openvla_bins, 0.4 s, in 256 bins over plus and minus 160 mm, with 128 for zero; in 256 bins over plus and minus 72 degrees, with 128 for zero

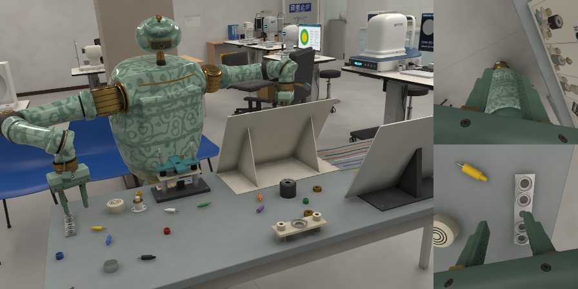R -424 187 1153, 9 93 35, -82 27 -51, 47. L 290 -108 1595, 6 94 34, -34 34 -88, 35. Base. Camera 603, -7 -94 -34

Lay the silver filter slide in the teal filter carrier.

114 135 125 129 144 133 108 128 128 128 128 128 128 82 128 128 128
